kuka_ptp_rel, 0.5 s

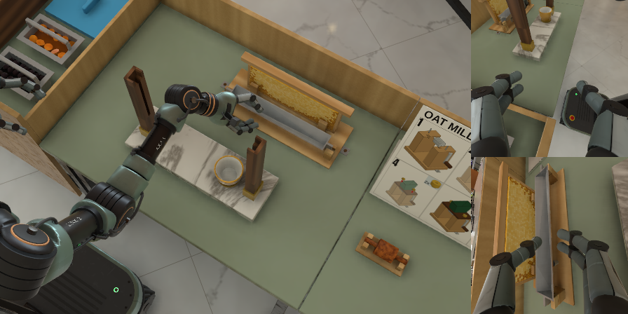R joints 30 -6 67 -45 -65 -159, 696 -320 107, 52 -56 -64, -78 -1 -63, 23, tips 0 -21 146, 12 20 147, -12 20 147. L joints -17 39 135 75 -71 42, 363 139 196, 24 -75 -62, -96 -27 -4, 86, tips 0 52 145, 12 -51 147, -12 -50 147. Torso joints 724. Base. Camera 102 -633 1365, 34 21 -92, 54 -84 0

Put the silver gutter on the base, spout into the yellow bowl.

R: PTP_REL {A1 4.79, A2 2.99, A3 -11.76, A4 1.11, A5 5.52, A6 4.32}
R: GRIP(23.9)
L: PTP_REL {A1 0.10, A2 -0.15, A3 -0.07, A4 -0.06, A5 -0.16, A6 -0.02}
L: GRIP(86.0)
